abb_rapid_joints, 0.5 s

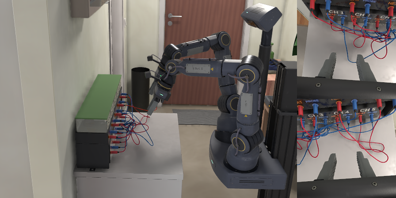R joints -19 12 13 94 -37 65 41, 484 -113 214, 45 0 -89, -1 -100 0, 40. L joints -47 10 -25 94 -26 60 27, 487 148 215, 45 -1 -89, -1 -100 0, 40. Torso joints 347. Base. Camera 471 1699 858, 1 -93 -36, -100 -2 1
T_ROB_R: MoveAbsJ [-18.8,12.2,13.4,93.5,-37.0,64.6,41.0], vmax, fine, tool0;
T_ROB_R: g_MoveTo 40.2;
T_ROB_L: MoveAbsJ [-46.8,10.2,-25.3,94.1,-26.2,60.0,27.2], vmax, fine, tool0;
T_ROB_L: g_MoveTo 40.1;
Set_torso [346.6];
Set_base [0.0,0.0,0.0];

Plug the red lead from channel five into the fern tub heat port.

Stop;
